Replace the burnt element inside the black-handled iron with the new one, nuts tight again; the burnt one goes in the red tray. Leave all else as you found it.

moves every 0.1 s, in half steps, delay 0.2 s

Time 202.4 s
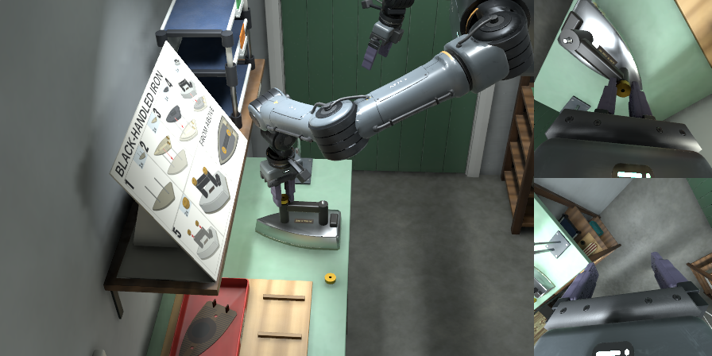C541 R560789708473596503555513583094e612673757 L491813589500600500407500464025e520712530

L501500502500608500500
L501500502501606502500
L501500502501606502500e489470512
L501500502500606500500
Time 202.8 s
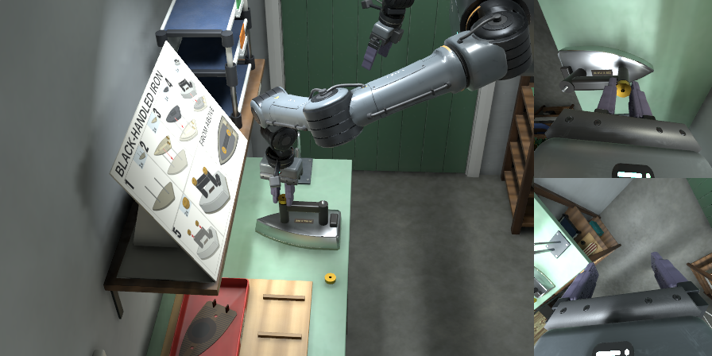C541 R560789708473596503555513583094e612673757 L491813589500600500410500543025e518706532

L501500502500606500500
L501500502500608500500
L503500501501600502500e492468514
L503500501501562502500
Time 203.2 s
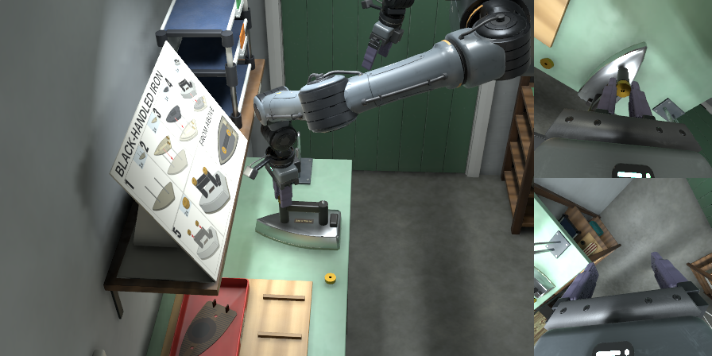C541 R560789708473596503555513583094e612673757 L491813589500600500469500595025e516699535

L502500499500522500500
hold
hold
L503504501500522500500e502510496
